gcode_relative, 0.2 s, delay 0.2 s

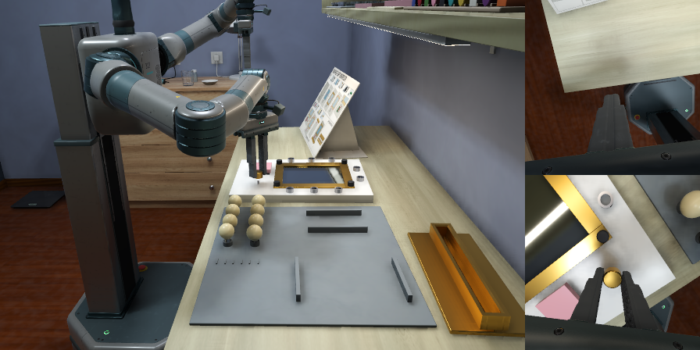R 469 -211 63, 0 0 -100, -72 -69 0, 27. L 402 339 301, 0 0 -100, 0 -100 0, 0. Base. Camera 557 -1406 512, -6 93 -36, 100 5 -3

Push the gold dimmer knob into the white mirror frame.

T1 G91 G1 X0.0 Y-0.1 Z-5.8 A0.0 B0.0 C0.0 S0.8
T2 G91 G1 X0.0 Y0.0 Z0.0 A0.0 B0.0 C0.0 S0.2
